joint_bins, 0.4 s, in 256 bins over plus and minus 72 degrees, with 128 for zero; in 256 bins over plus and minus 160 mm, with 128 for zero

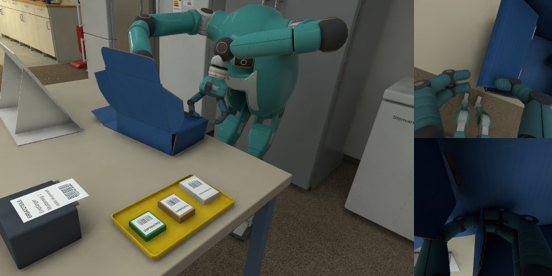R joints 105 39 -87 69 -97 68 151, 643 -93 2, 23 0 -97, 9 100 2, 0, tips 0 -14 129, 12 6 128, -12 1 128. L joints 109 61 -87 109 -103 69 2, 538 130 69, 30 -4 -95, 26 -96 12, 37, tips 0 26 128, 12 -28 131, -12 -28 130. Torso joints 415. Base. Camera 1242 632 443, -74 -51 -45, -59 80 7

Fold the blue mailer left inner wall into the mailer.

128 128 128 128 128 128 128 0 128 128 128 128 128 128 128 128 128 109 144 135 133 116 84 109 81 128 129 128 128 128 128 128 128 128 128 128 128 128
